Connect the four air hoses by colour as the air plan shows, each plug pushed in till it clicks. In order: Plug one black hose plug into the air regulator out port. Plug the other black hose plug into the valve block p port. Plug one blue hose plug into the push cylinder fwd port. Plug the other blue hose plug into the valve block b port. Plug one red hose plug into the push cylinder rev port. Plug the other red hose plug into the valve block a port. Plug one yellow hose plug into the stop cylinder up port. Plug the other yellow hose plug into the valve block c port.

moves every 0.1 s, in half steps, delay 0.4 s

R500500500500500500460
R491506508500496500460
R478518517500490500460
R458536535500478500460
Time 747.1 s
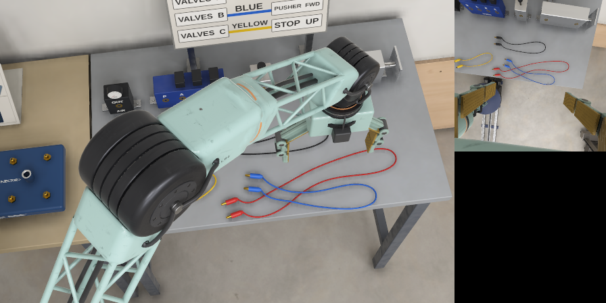C565 R545817397500600500599500511176e470676325

R442550546500468500460
R430560557500456500460
R423562561500448500460
R422564562500444500460
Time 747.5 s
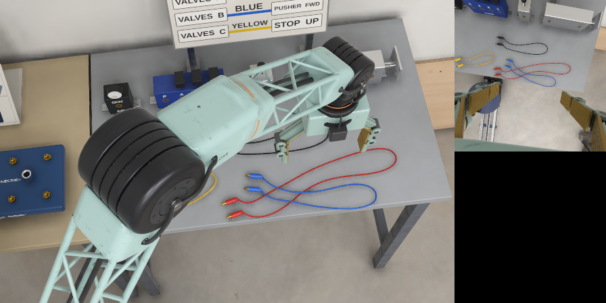C565 R541821400500600500598500518149e469677328

R422564562503440500460
R422566562503436500460
R422566562503434503460
R423566564503434503467
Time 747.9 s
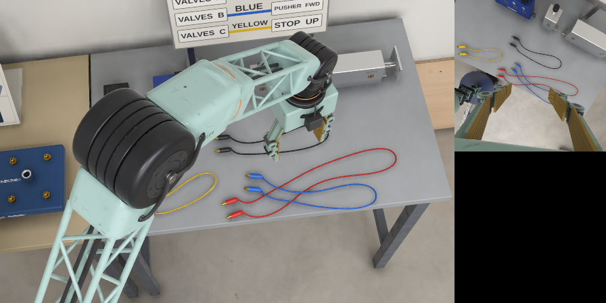C565 R526833412500600499586500551091e465681338

R424568563503436503500
R425570560503438500500
R427574560503440500500
R432578556504444502500
